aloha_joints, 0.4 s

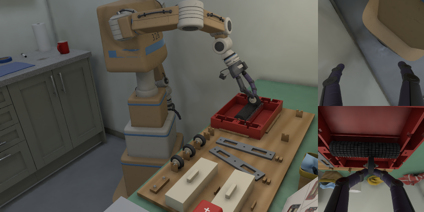R joints 101 19 -116 90 -71 -26 96, 537 -256 942, 53 -24 -81, 42 91 0, 8, tips 0 -13 145, 0 12 146. L joints -17 12 -16 40 -4 -14 61, 47 333 463, 8 0 -100, -76 -65 -6, 126, tips 0 75 146, 0 -74 147. Torso joints 528. Base. Camera 438 -1322 1409, -25 87 -43, 97 23 -9
[-0.298, 0.206, -0.279, 0.691, -0.077, -0.249, 1.059, 1.00, 0.000, 0.075, 0.146, 0.000, -0.074, 0.147, 1.756, 0.330, -2.028, 1.577, -1.235, -0.461, 1.683, 0.06, 0.000, -0.013, 0.145, 0.000, 0.012, 0.146, 0.528, 0.000, 0.000, 0.000]

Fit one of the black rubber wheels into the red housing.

[-0.299, 0.206, -0.279, 0.691, -0.076, -0.247, 1.059, 1.00, 0.000, 0.075, 0.146, 0.000, -0.074, 0.147, 1.671, 0.009, -2.030, 1.007, -1.144, -0.336, 1.455, 0.00, 0.000, 0.007, 0.135, 0.000, -0.019, 0.129, 0.528, 0.000, 0.000, 0.000]
